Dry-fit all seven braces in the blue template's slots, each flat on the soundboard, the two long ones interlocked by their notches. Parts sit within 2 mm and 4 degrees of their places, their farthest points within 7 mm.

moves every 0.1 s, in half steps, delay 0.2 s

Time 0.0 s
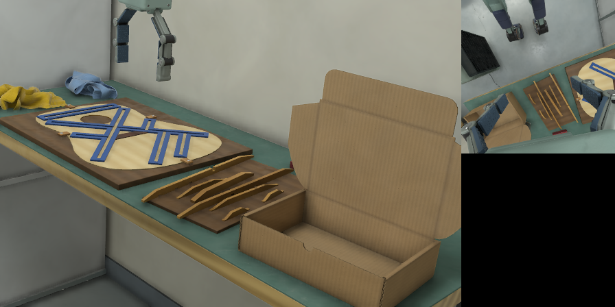C520 R465580572500600501438499579138e402486515

hold
B502502500
B506506500
B512513500
B519519500
B524524500
B528528500
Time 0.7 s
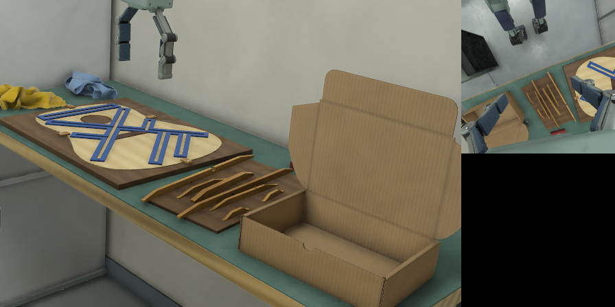C520 R466579577500600501438499579138e402486519

B531532500
B532533501
B533534501
B533534500
B532533500
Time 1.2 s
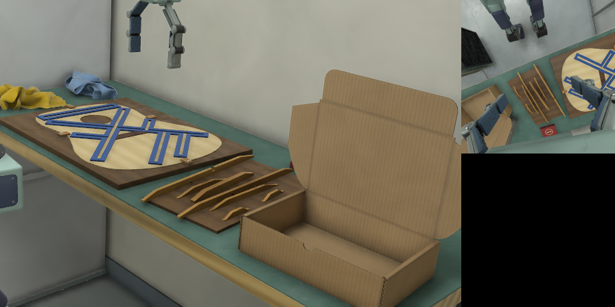C520 R468580601500600501438499579138e404486541

B529529500
B525525500
B520521500
B515515500
B509509500
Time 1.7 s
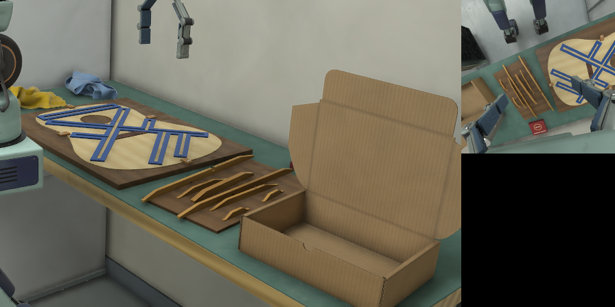C520 R471580623500600501438499579138e407486564

hold
hold
R503502497500500500460 B500500500
R507510496500498500460
R515520495500496500460
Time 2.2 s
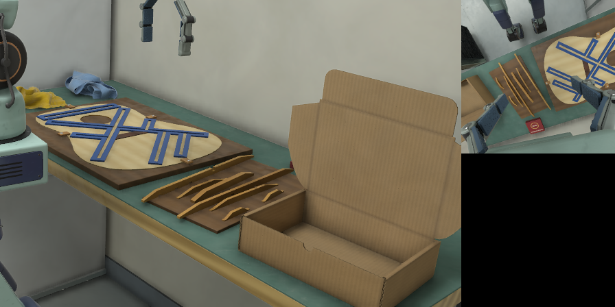C520 R471579627500600501438499579138e408486571

R521530490500494500460
R528544486500492500460
R532554485500492500460
R534562484500494500460
R534568484500494500460
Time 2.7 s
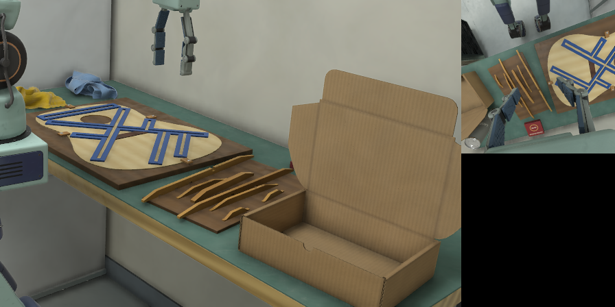C520 R476586626500600501435499576089e411487574

R534574484502492499460
R534576484500492497468
R534578484499492498500
R535580485500492500500
R535578485502492499500
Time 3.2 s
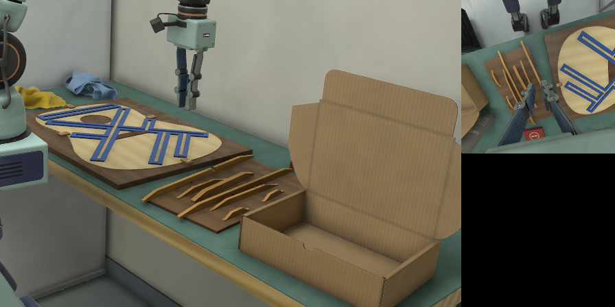C520 R486608621500600500429500571013e421491581

R532570485502492499500
R529566485500492497500
R526560488500494497500
R519552491500496500500
R513542494500496500500
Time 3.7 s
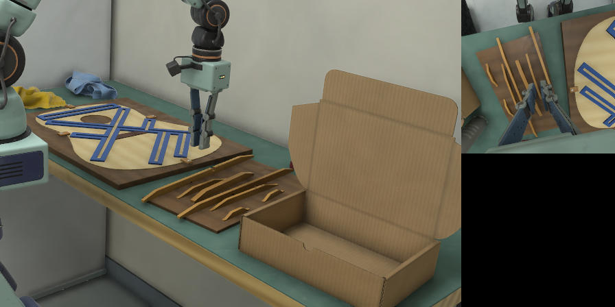C520 R494627617500600500425500566014e435498587

R506530498
R502518499
hold
hold
hold
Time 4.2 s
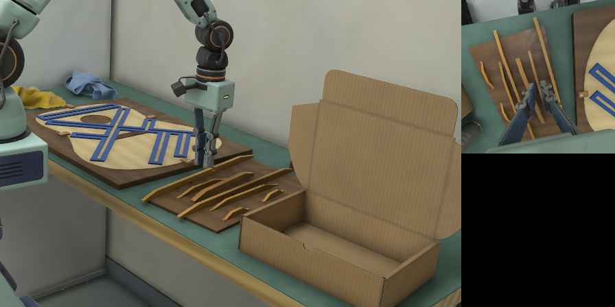C520 R497637615500600500423500563014e442503590

hold
R502512499
R504526499
R504538499
R503542500502500499500
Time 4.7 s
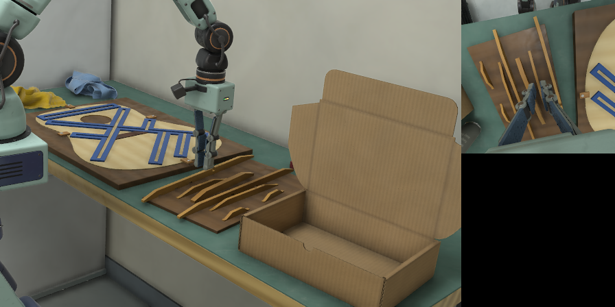C520 R498639615500600500423500564014e442504590

R500538500
R500532500
R500520500
R500510500
hold
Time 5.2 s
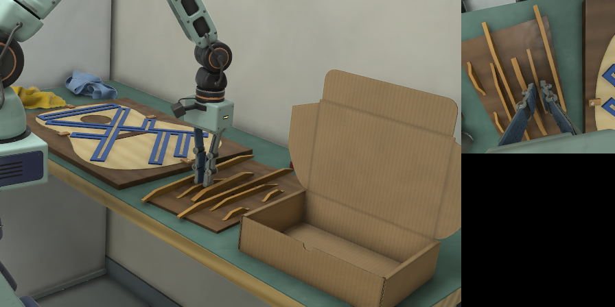C520 R498648615501600501423500564014e448509593

R500502500
R500500500500500500486
hold
hold
hold
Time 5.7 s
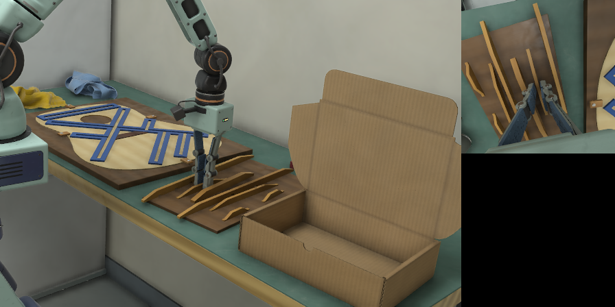C520 R498650615501600501423500564011e449509593

hold
hold
hold
hold
R500490500
R501476502
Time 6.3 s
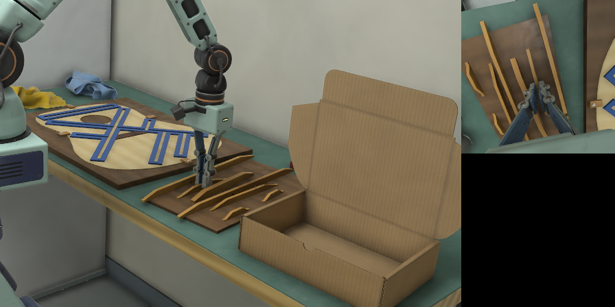C520 R498650615501600501423500564006e449509593

R500462506500498500500
R496452514500496500500
R491452532500490500500
R486462551498482501500
R482478574497476500500
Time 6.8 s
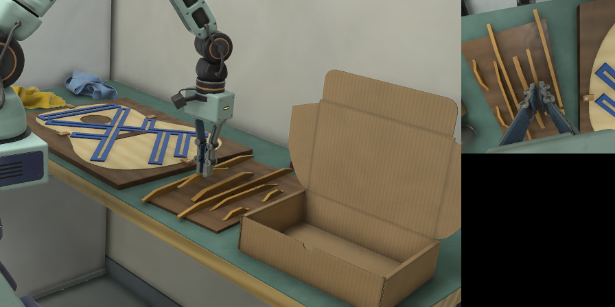C520 R498642617501600501422500562006e444505591

R479490592499472498500
R476498600500472500500
R474500602502472499500
R474500604502472499500
R473500603502472499500
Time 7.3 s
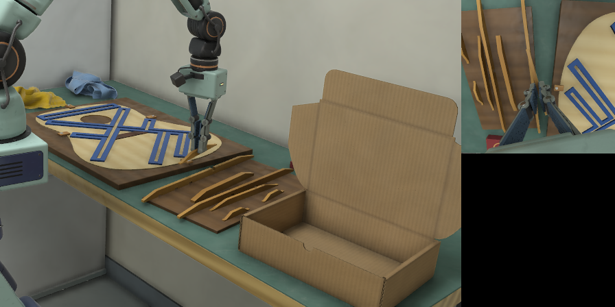C520 R493636637501600500410501544006e440506598

R476500603502472499500
R476502600502472499500
R478508593502472499500
R480516581502474499500
R484520561502480499500
